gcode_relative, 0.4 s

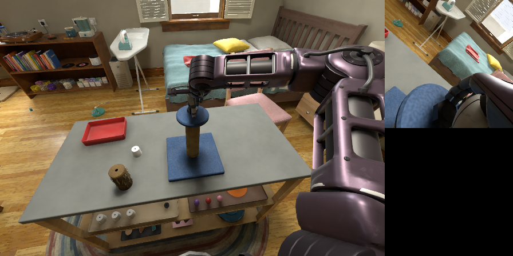R 521 -170 1058, 0 0 -100, 98 -19 0, 48, tips 13 10 104, 18 70 106, 3 71 105, -11 68 102, -23 69 92. Base. Camera 107 -29 1393, 68 -23 -70, -33 -95 -1

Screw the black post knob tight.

G91 G1 X2.7 Y-0.7 Z0.1 A0.0 B0.0 C0.0 S49.9
M100 (index) 0.0 -1.0 0.1
M100 (little) -0.1 1.5 0.2
